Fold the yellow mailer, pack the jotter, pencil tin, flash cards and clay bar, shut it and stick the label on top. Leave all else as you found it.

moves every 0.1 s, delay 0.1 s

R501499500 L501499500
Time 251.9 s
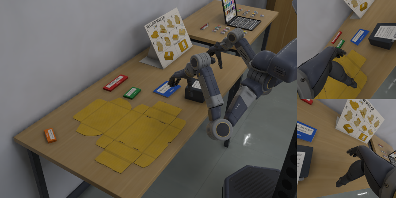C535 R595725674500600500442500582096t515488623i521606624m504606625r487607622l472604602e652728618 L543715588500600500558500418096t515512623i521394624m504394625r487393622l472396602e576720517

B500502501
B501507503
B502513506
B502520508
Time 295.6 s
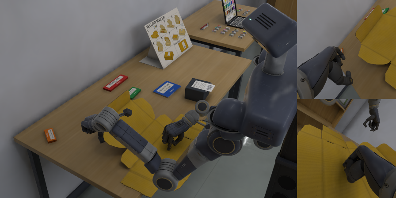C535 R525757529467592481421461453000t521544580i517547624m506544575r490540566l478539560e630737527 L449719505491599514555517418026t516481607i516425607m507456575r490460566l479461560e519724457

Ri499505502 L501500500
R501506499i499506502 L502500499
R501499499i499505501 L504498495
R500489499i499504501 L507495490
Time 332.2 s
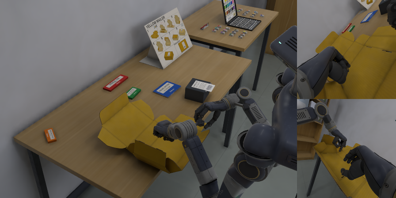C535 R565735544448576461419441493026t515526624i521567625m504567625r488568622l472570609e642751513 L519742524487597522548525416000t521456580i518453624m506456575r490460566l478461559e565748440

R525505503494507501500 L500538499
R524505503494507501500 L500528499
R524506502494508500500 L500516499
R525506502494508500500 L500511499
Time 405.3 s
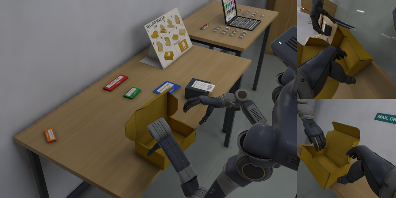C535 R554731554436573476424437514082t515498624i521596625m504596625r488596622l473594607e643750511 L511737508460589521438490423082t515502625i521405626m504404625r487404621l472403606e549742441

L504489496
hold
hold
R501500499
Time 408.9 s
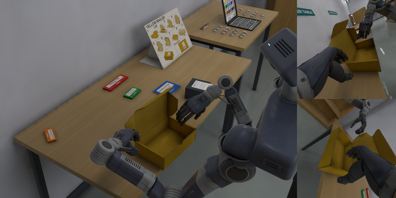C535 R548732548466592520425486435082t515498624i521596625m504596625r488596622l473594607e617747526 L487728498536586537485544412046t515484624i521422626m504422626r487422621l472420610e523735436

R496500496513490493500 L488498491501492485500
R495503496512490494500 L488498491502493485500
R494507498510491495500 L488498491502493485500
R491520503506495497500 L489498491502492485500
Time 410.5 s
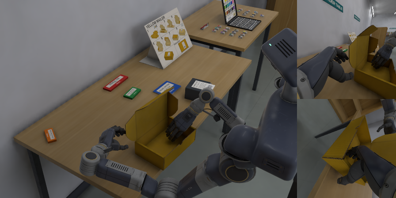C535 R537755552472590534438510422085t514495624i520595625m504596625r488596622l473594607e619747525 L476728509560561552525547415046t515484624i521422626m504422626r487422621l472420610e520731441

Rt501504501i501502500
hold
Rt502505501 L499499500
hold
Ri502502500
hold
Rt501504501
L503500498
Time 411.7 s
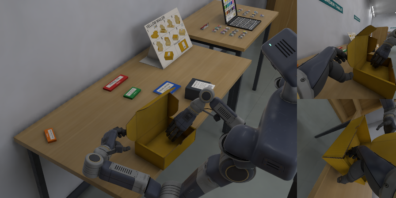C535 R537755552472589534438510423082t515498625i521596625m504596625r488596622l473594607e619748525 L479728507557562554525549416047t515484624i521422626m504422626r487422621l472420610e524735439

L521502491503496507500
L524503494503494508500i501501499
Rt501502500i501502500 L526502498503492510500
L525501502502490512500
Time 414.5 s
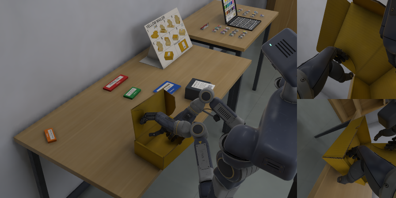C535 R537755552472589535437510423083t515498624i520596626m504596625r488596622l473595607e618747525 L501728528424564511548567443046t515484624i521423625m504422626r487422621l472420610e559749438

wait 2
Rt500502500i502500500r500497500l500501500 L499501500i500496500
Rt500507501i501498500m500498500r500495500l500498501
Rt500508501i501497501
hold
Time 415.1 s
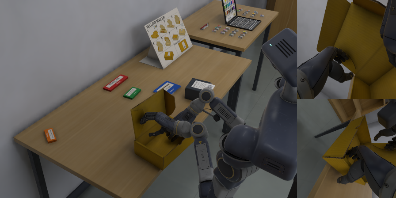C535 R537755552472589535437510423083t515498624i520597626m504595625r488594622l473595607e618747525 L501728528424564511548567443046t515484624i521422625m504422626r487422621l472420610e559749438

Rt501505501
Ri501497500
Rt501501500i501498500 Li501497500
Rt501500500i501499500m500501500
Rt501499500i501500500
Rt501499500 L500500497501503498500
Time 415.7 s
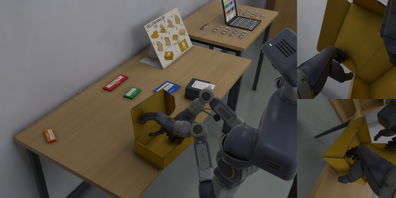C535 R537755552472590534437510423080t514500625i520596626m504594625r488592622l473593608e618747525 L501728528424564511548567443047t515484624i521422625m504422626r487422621l472420610e559749438

Rt501499500 L502500491503510494500
Ri501501500 L502500486505514492500
Rt501500500 L502499485506515491500i500499501
L501499486506515491500i500500501
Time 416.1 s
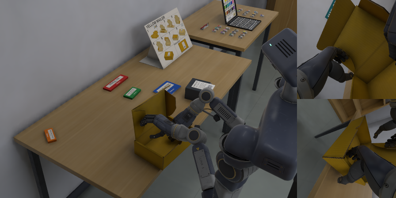C535 R537755552472589535437510423083t514498624i520596626m504595625r488592622l473593608e618747525 L502728524432569526545566440048t515484624i522420625m504422626r487422621l472420610e563750431

L500500487505515491500i499500500
L499500487505516491500i499501500
Rt501500501 L498500487505516490500
L497500487505515490500
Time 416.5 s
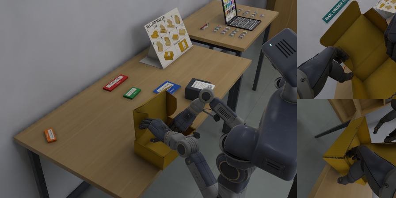C535 R537755552472589534438510423083t514497624i520596626m504595625r488592622l473593608e618747525 L503728519451574546539565435047t515484624i521421626m504422626r487422621l472420610e570751424

L496501488505515490500
Rt501507501i501499500 L496501488505515489500
Rt502510501i501497500m500499500 L495501488504515489500i501500499
Ri501497501 L493501487504515489500
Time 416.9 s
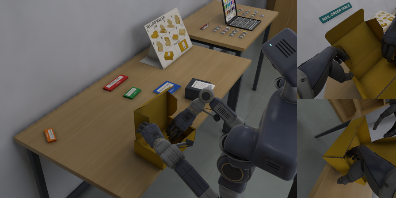C535 R537755552472590534438510423083t514497625i520597625m504595625r488592622l473593608e618747525 L502728514475576560534565432047t515484624i521422626m504422626r487422621l472420610e571751425

Rt501506501 L491501486504515488500
L488502485504514488500
L485502483504514488500
Rt501502500i501498500 L488501486503511490500
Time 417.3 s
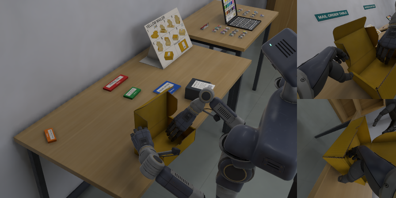C535 R537755552472590534438510422079t514501625i520596626m504594625r488592622l473593608e618747525 L498729507502574567530564429047t515484624i521422625m504422626r487422621l472420610e563751430

Rt501500500i501499500 L494500493
Rt501499500i501500500m500501500 L499500499500501499500
R500508500501500500500t501499500
Rt501499500i501501500
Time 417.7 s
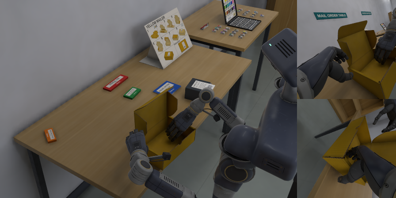C535 R537755552472590534438510422081t514499624i520596626m504594625r488592622l473593608e618747525 L496729504511572568529563428047t515484624i521422625m504422626r487422621l472420610e557750432

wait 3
Rt501500501
L500501500
Rt501501500
Rt501506501i501499500
Rt501509501i501497500m500499500
R500507499 L501500500
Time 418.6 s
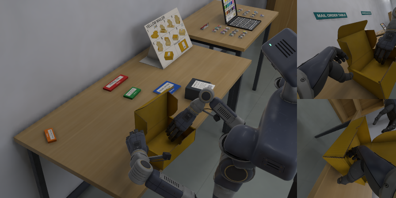C535 R537755552471589534438510422083t514498624i520596626m504595625r488592622l473593608e618747525 L496729504511572568529563428047t515484624i521422625m504422626r487422621l472420610e557750432

R500501500 L505500495
R502493499500501500500i501498501 L509500489
R506482496t501501500 L511500486
R511471493501501501500t500494499i500502500m500502500r500505500l500504498 L513499486
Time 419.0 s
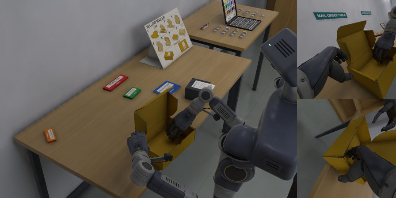C535 R537754552472590534438510423075t515503625i521594626m504594625r488592622l473593608e618747526 L498730502511572568529563428047t515484624i521422625m504422626r487422621l472420610e559750431

R513467491 L513499486
R513467491 L512499487
R512469492 L511500487
R511471493 L511500488
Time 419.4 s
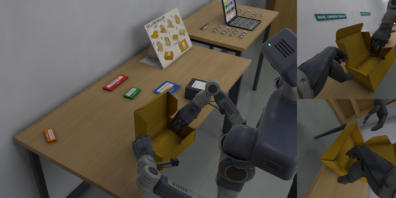C535 R542740548472589535437510423082t515498624i521596626m504596625r488596622l473593608e615746528 L503729496511572568529563428047t515484624i521422625m504422626r487422621l472420610e565751429

R508482495 L507500492
L503500497
hold
hold
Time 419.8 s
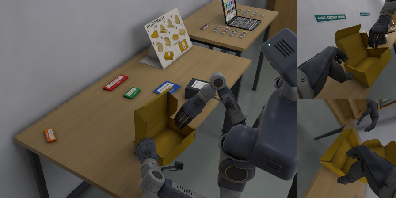C535 R545732546472589535437510423083t515498624i521596626m504596625r488596622l473593608e612744531 L506729493511572568529563428047t515484624i521422625m504422626r487422621l472420610e568751428

R500498500 L501498500
R501491500e499491500 L501491500e498491500
R501483500e499483499 L501483500e498483499
R501477499e498478501 L500477499e497479500
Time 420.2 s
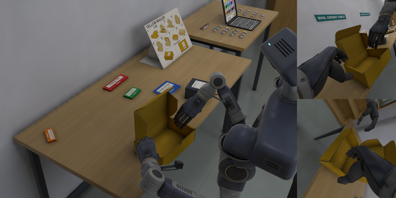C535 R545731547472589535437510423083t515498624i521596626m504596625r488596622l473593608e611742532 L506728493512572568529563428047t515484624i521422625m504422626r487422621l472420610e568750428

R501476499e497478503 L501475499e496480501
R501478500e498479502 L501478500e497480501
R501481500e500480500 L501481500e499480500
R501482499e501481499 L501482499e500480500
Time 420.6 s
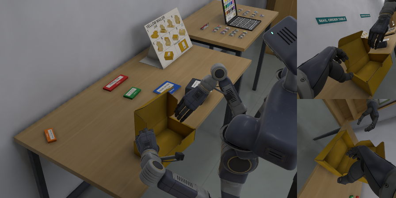C535 R545719547472589535437510423083t515498624i521596626m504596625r488596622l473593608e610731532 L506716493511572568529563428047t515484624i521422625m504422626r487422621l472420610e567738428

R501487499e504483496 L501486499500500500500e503480499
R501494500e504491497 Le502488499
R501499500
hold
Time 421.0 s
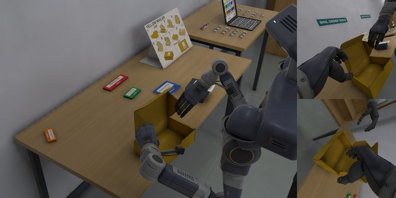C535 R545715547472589535437510423083t515498624i521596626m504596625r488597622l473593608e612726531 L506712493511572568529563428047t515484624i521422625m504422626r487422621l472420610e568733428

hold
hold
R511497504495506503500 L500495498500500501500
R522495510491512505500 L499491497500499502500
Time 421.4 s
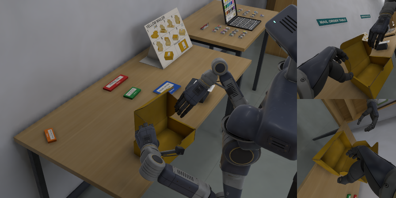C535 R545715547472589535437510423083t515498624i521596626m504596625r488597622l473593608e611727531 L506712493512572568529563428047t515484624i521422625m504422626r487422621l472420610e568733428

R526494513490514506500 L500489497501498503500
R525495513489515506500 L500489497
R524495512489515506500 L499490497501499502500
R524495512490514506500 L498490497501498502500
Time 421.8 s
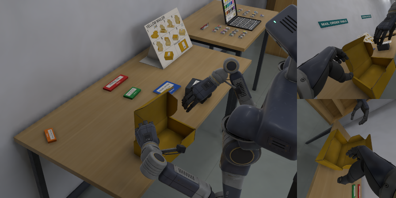C535 R555713552471592527422493437083t515498624i521596626m504596625r488597622l473593608e617729528 L506708492508572569528564429047t515484624i521422625m504422626r487422621l472420610e567733428

R524495512490514506500 L498490497501498502500
R525495512490514506500 L499489496501499502500
R525495512490514506500 L499489496501499502500
R524493513490514507500 L499490497501498502500
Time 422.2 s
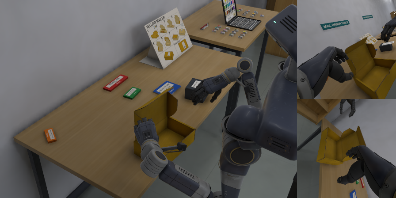C535 R565711557467592519412477458083t515498624i521596626m504596625r488597622l473593608e623731524 L504703491504572570528566430047t515484624i521422625m504422626r487422621l472420610e565733428

R521488516491514508500 L499490499500498502500
R518481519493514510500 L498490501499498502500
R515475522494513511500 L498490502499497502500
R514473524495513512500 L498490502500497502500
